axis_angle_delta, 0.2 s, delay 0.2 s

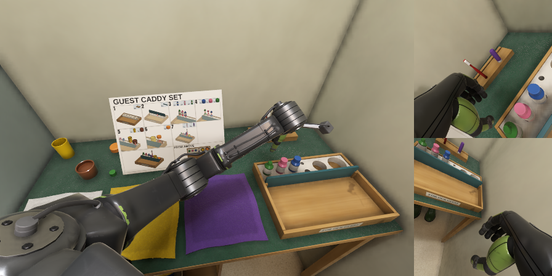R 386 -381 196, -1 -2 -100, 97 24 -1, 42, tips 15 18 124, 21 75 125, 4 75 125, -12 76 122, -28 78 109. L 624 75 152, 3 4 -100, -96 -28 -4, 36, tips 15 -21 124, 21 -72 125, 4 -72 125, -12 -73 122, -28 -74 109. Base. Head 30 42. Camera 95 40 609, 64 37 -67, 50 -87 0

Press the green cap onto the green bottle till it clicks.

right position: 0.0 0.0 0.0; gripper: 4.2; thumb: 0.0 -0.1 0.0; index: 0.0 0.0 0.0; middle: 0.0 0.1 0.0; ring: 0.0 0.0 0.0; little: 0.0 0.1 0.0
left position: -2.9 8.6 0.4; rotation: -0.28 0.20 0.94 6.9; gripper: 3.6; thumb: 0.0 0.0 0.0; index: 0.0 -0.1 0.0; middle: 0.0 0.0 0.0; little: 0.0 0.0 0.0
base: 0.0 0.0 0.0
head: -0.1 0.0
